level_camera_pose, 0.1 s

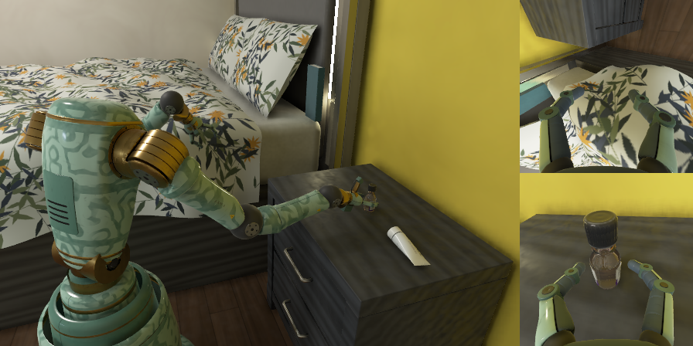R 326 541 932, 80 35 49, 52 1 -85, 44, tips 0 -27 97, 0 27 97. L -165 397 1057, 49 80 36, -80 57 -17, 46, tips 0 29 97, 0 -28 97. Camera 1180, 0 44 90, 100 0 0
R581635483580535549552501415044t500500500i500500500 L459599514549580536420557483046t500500500i500500500

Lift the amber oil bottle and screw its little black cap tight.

R582638483582523552553500415043i500500501 Lt500501500i500499500
